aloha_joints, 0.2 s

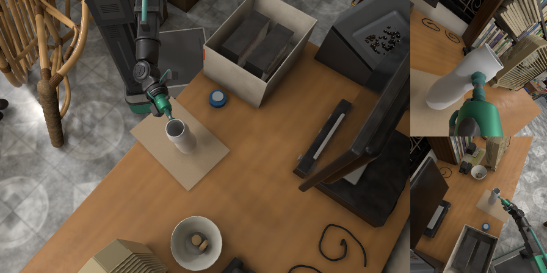R joints 99 74 50 64 116 -33 8, 25 -746 178, 34 -94 0, -58 -21 79, 0. Torso joints 598. Camera 67 -1112 975, 5 37 -93, 99 -14 0
[1.730, 1.298, 0.050, 0.064, 2.023, -0.570, 0.138, 0.00, 0.598]

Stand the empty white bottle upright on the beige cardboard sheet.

[1.745, 1.268, 0.038, 0.052, 2.046, -0.595, -0.040, 0.00, 0.598]
